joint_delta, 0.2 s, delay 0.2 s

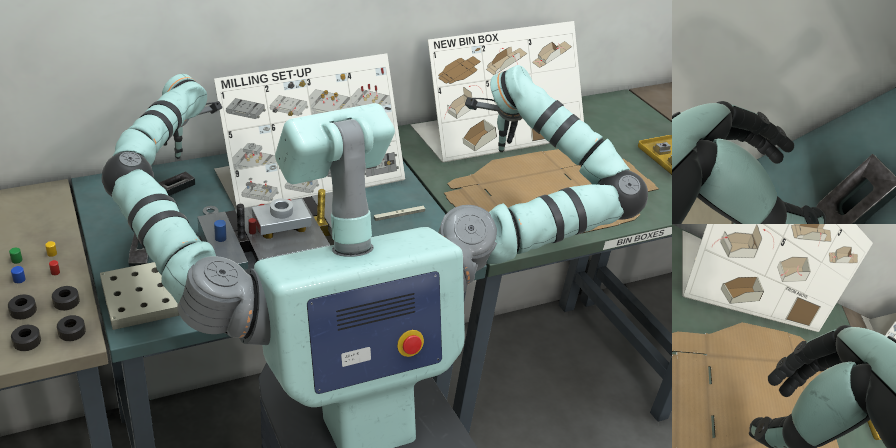R joints 135 125 -89 124 -142 119 -155, 419 -479 203, 0 0 -100, 71 -70 0, 28, tips 13 19 105, 20 59 105, 6 60 105. L joints 115 47 -84 61 97 -89 91, 748 180 113, 0 0 -100, -93 -37 0, 50, tips 12 -8 104, 20 -71 105, 6 -71 105. Torso joints 114. Base. Camera -892 449 1135, 74 -31 -60, -36 -93 4

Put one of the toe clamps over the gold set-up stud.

Rt500500500i500500500m500500500 L464496494514461537513501t500500500i500500500m500501500 B500500500
